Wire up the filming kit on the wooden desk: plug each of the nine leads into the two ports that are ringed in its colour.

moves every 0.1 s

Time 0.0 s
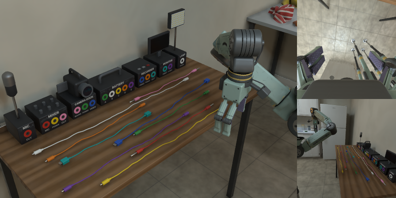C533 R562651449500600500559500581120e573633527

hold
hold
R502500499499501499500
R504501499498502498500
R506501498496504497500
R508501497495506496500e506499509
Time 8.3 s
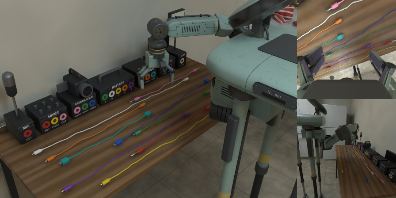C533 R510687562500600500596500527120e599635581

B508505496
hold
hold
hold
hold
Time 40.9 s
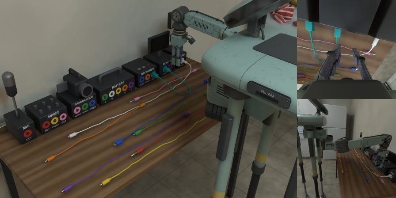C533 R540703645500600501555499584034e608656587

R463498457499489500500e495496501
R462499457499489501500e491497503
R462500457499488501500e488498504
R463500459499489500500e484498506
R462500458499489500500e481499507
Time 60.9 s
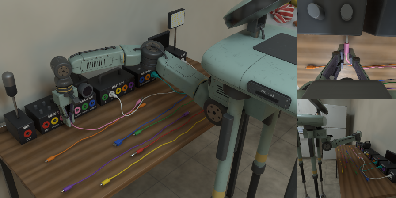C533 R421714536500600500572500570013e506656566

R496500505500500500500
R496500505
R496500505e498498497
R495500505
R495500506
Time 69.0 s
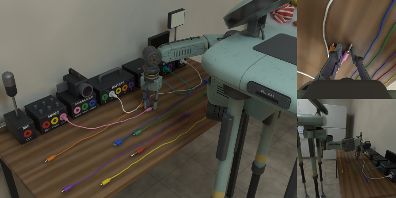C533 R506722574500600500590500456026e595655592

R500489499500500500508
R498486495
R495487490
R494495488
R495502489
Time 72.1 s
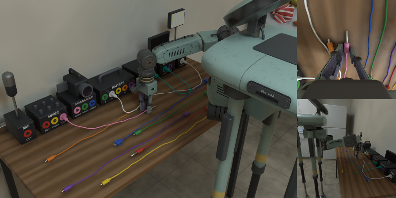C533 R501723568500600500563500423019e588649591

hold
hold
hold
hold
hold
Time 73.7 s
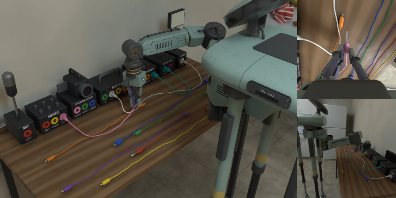C533 R489709559506600497589493454012e572646592

R472493481498480498500e459502498
R471496481499480497500e458502496
R472497482499481497500e458503494
R471498482500481497500e459503492
R471499483500480498500e460504490
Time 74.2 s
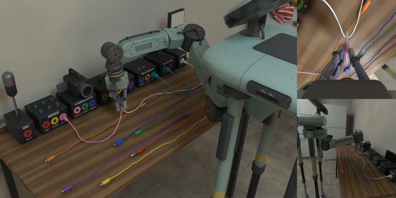C533 R473707550513599499599487489012e549648590

R470500484500480498500e461505488
R470501485500481497500e461505486
R470502486500481497500e461505484
R469503487501481498500
R468504489501480498500
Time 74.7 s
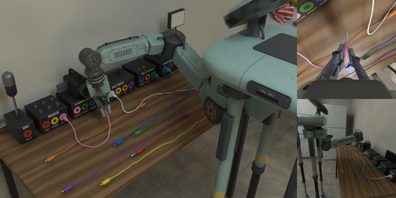C533 R457707543518598504595482525013e528651582

R468506492501481498500
R468507495501481498500
R468509498502480498500
R470510503502480498500
R474511507502481498500e481505484
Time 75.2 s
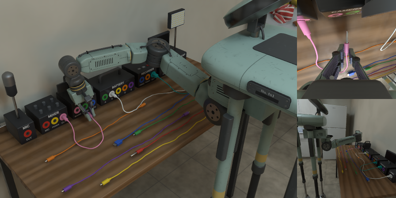C533 R440712542520597513579476556013e512656572

R481509508502484499500
R488506507502488500500
R495503505501493500500
hold
hold
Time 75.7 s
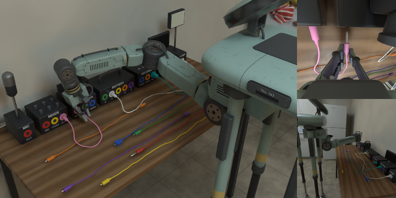C533 R436714544519597518569474567012e508657569

hold
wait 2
R498500501
R497500503
R496500504
R496500505
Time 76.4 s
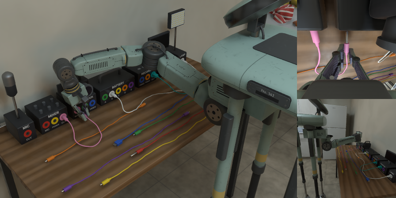C533 R435714546519597518570474567012e507657568

R496500505
R496500504
R496500504
R496500504
R496500505
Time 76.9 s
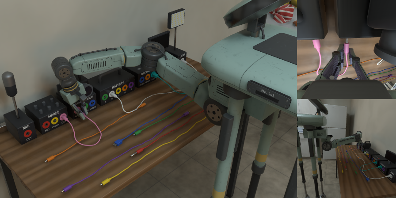C533 R433714548519597518570474567013e506658567

R496500504
R496500505
R495500506501500501500
R495500506
R495500506
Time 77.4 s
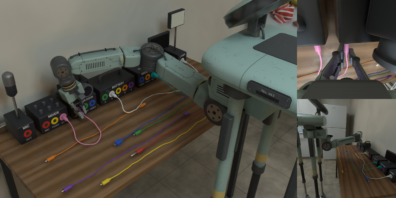C533 R431714550519597517569474567012e506658567

R494500506
R493500508
R492500509
R492500509
R493500508
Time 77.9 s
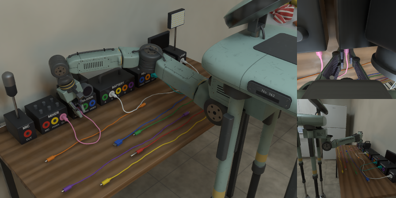C533 R429714552520597517569474567012e504659565

R493500508
hold
hold
R497500503e503494501
R500500500502500502510
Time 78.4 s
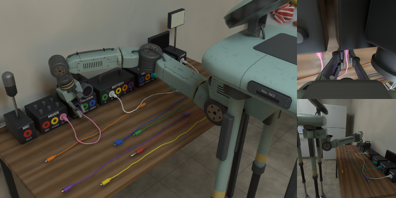C533 R429714552520597517569474567013e504659565

hold
R501499499
R501499499500500501500
R500498499
R499489496
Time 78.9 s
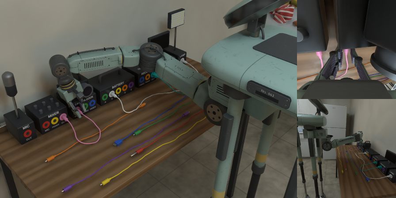C533 R429713552518597518570474567023e505658566

R501479492500501500500
R512477492499506501500
R523481497499513502511
R530487503498517502500e526488522
R533491507498519502500
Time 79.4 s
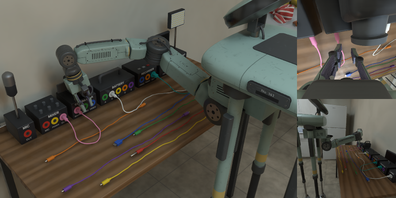C533 R439704550518598513582478553030e511652570

R534495511498520502500
R534498513498519503500
R533500514498519503500e537496524
R533500515498520503500e537495521
R533501516498520502500e539496520
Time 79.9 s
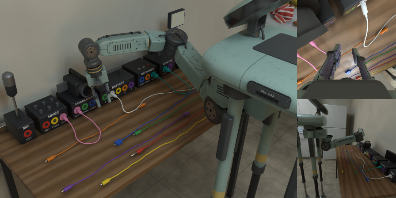C533 R457703556515599504597485521034e530650583

R533503516499519502500e539498518
R532504516499519503500e540498516
R531504516499519503500
R531505517500520503500
R531507517500519503500
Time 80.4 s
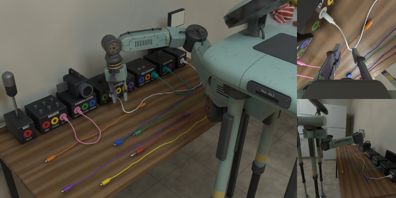C533 R474705565509600499599491486034e552649591

R530508516500519503500
R530509517500519503500e542498504
R530510517501519502500
R530512517501519502500
R525516515501519503500
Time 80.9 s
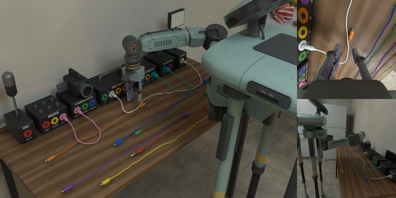C533 R489711573503600498588496453034e574649593

R522518514502519503500
R515517509502516502500
R508513504501512501500
R502508501500507501500
hold
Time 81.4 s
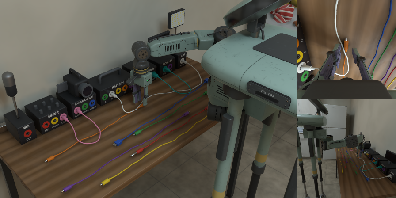C533 R495718577499600500575500434034e584651593

hold
R500500500
R499500499500500500489
R494500494500501499500
R488501488501503499500e484493500
R483501482e479493500
R482501480e477496500
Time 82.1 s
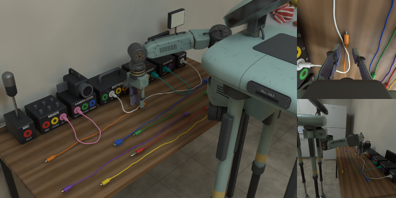C533 R490718572500600500573500432034e578649593

R484501483e480498500
R488501487
R493504493
R498508497
R500511500
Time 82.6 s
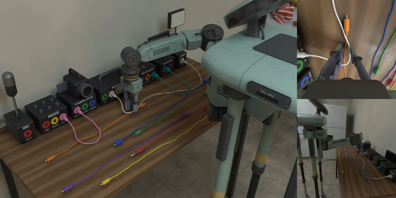C533 R485720566501600501573500432023e571649593

R501511501
R504508505
R509503510
R511500513
R511500512
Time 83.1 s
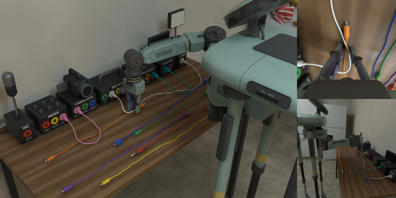C533 R488723570500600500573500432023e575652594

R511500512e515498499
R511500512
R511500512
R511500511
R507500508
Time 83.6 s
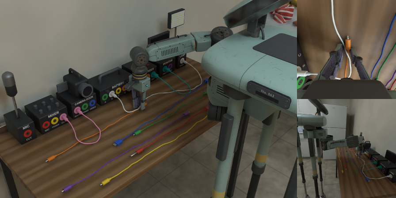C533 R494723576500600500573500432023e582652593

hold
hold
hold
R503500503
R506500507500500500477
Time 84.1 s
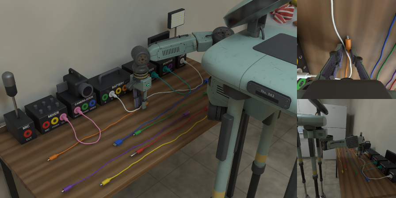C533 R495723577500600500573500432023e583652593

R505500506
hold
hold
hold
hold
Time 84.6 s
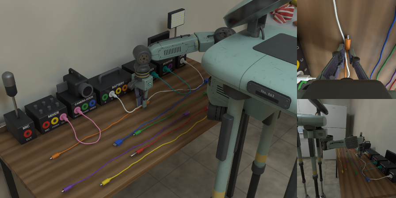C533 R496723579500600500574500432011e585653593

hold
hold
hold
hold
R500500500500500500514
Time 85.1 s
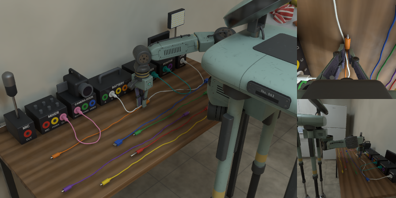C533 R496723579500600500573500432009e585653593

hold
hold
hold
hold
hold
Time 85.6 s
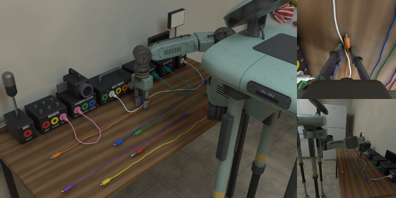C533 R496723579500600500574500432023e585653593

R500497500
R500491500
R500487500500500500511
R500487500
R500491500
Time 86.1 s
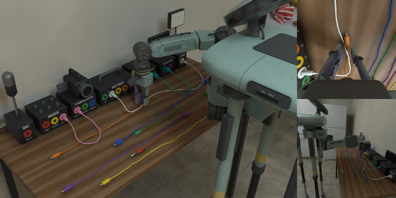C533 R496719579500600500574500432030e585651592

hold
hold
hold
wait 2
R504496502500498500500
R507494505500495500500
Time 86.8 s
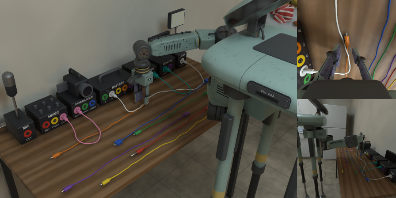C533 R497717579500600500574500433034e586650592

R507498506499494501500e510500498
R506505505499494500500e508503500
R504505503500496500500
hold
hold
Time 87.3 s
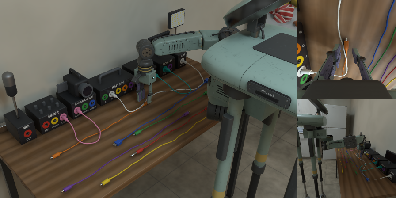C533 R499717581500600500579500439034e589651592

hold
R500502500500500500489
R500504500
R500506500500501500500
R500506500
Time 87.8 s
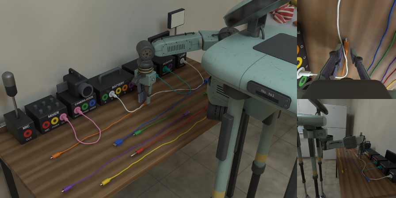C533 R499719581500600500579500439023e589652592

R500505500
R500505500
R500506500
R500506500
R500504500
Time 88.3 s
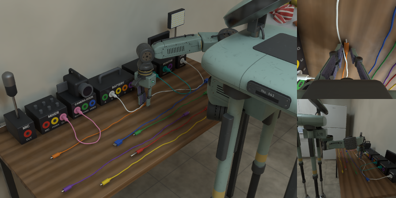C533 R499722581500600500579500438023e589653592

R500502500
hold
hold
R500500500500500500477
hold
hold
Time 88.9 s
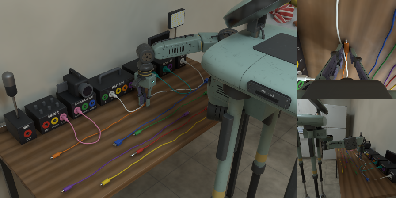C533 R499722581500600500579500438015e589654593

hold
hold
hold
hold
hold
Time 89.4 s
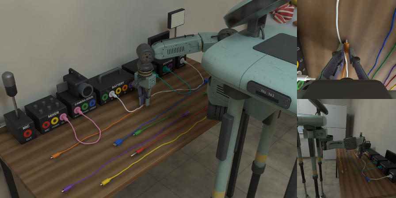C533 R499722581500600500579500438013e589654593

R500494500
R500488500500499500500
R500485501500493500500
R501485502500487500500
R503483505500484500500e504496498
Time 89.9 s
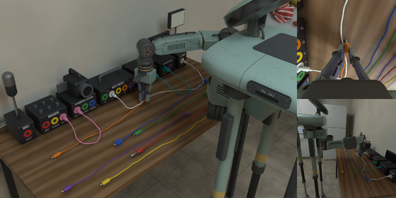C533 R500716581499600500586500449013e590653592

R506481509500482499500e506495497
R509482513500482499500
R510485516500482500500
R511488519500482500500
R511491520500482500500
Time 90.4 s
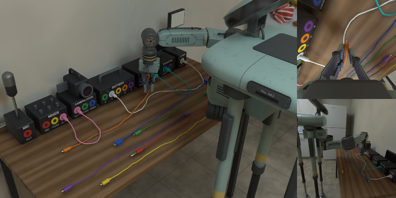C533 R505708589500600500598500480013e595653591

R512494522500481500500
R512496523500482500500
R511498523501482500500e508505499
R510499523501481499500e506503499
R509501523501482499500
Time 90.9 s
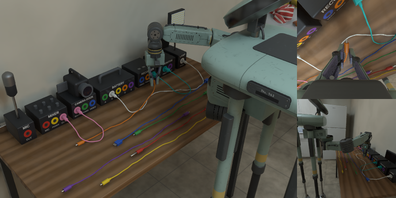C533 R511706601500600500599500514013e599657590

R508503523500482500500
R507506524500482500500
R505507524500482500500
R502509523501481500500
R499511522501481500500
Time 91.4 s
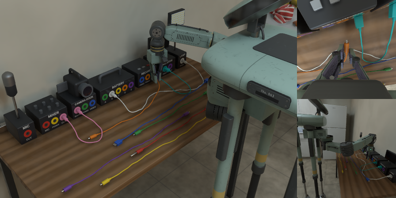C533 R513710614500600500589500546013e600663592

R497511517501482500500e494506503
R496509513500483500500e493504503
R496507509500484500500
R496505505500488500500
R498502502501493500500
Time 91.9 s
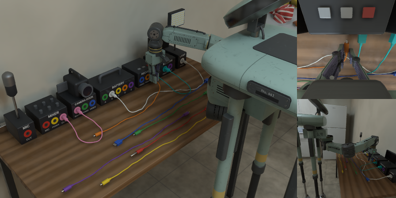C533 R512714619500600499574500567013e597666593

hold
hold
hold
hold
R498500502
R497500504
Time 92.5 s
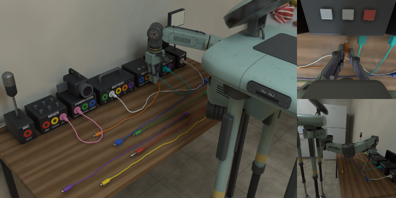C533 R511714620500600500572500569013e597666593

R496500504
R496500504
R496500504
R496501505
R496500505
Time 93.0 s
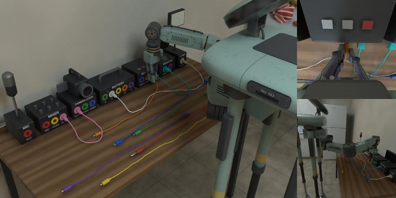C533 R509714622500600500572500569013e594666594

R496500504
R496500504
R496500504
R495500505
R494500506
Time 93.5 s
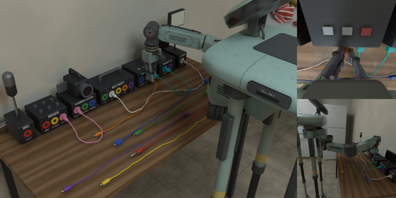C533 R508714624501600499572500569013e592667595

R494500507
R494501507
hold
hold
R498500502
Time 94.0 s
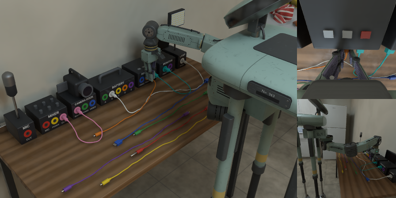C533 R507714625501600499572500569013e590667595

R500500500501500502510e506496498
R500500500501500501509e503498499
Re502498499
hold
R501498499
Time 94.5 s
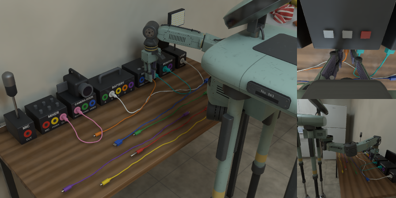C533 R507714625500600500572500569022e591666595

R502488498
R503478495500499501500
R501476484500493500500
R497481471500487500512
R489487461500483500500e497491499
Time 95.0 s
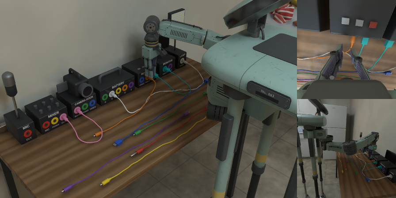C533 R507704616500600500563500578022e592662594

R483492457500483500500e494480497
R478495455499483500500e487480498
R477497454499482500500e481490501
R476499456499483500500e478497503
R475501456500482500500e475498503
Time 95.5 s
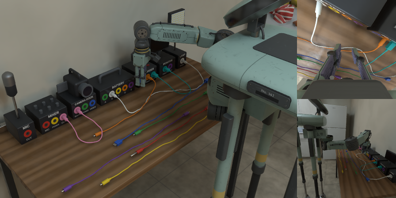C533 R494702592500600500535500594034e585655594

R474501456500482500500e471500503
R474502457499483500500e468500502
R474503458499483500500e467500501
R473504456499482500500e465501500
R473504457500482501500e463501498
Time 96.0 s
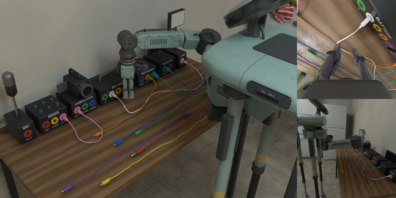C533 R480703569500600500503500600034e568655595

R474505459500483501500e462501496
R473506458500483500500e460503495
R473507458499483500500e458503492
R472509457499482500500e458504490
R472510458500482501500e458505488
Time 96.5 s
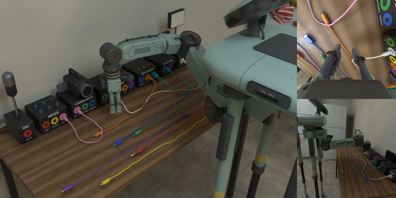C533 R465707547500600500471500596034e546656591

R473511459500483501500e459506486
R474513462500483500500e461508485
R478515467500482500500e467509486
R483516475500483501500e476509489
R489514484499485501500
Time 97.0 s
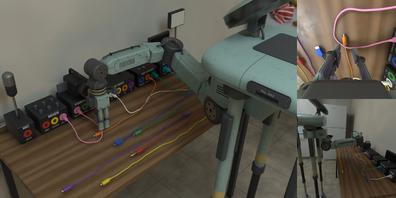C533 R454715530500600500442500582034e527660584

R494512492499488501500
R498507497500493500500
hold
hold
hold
hold
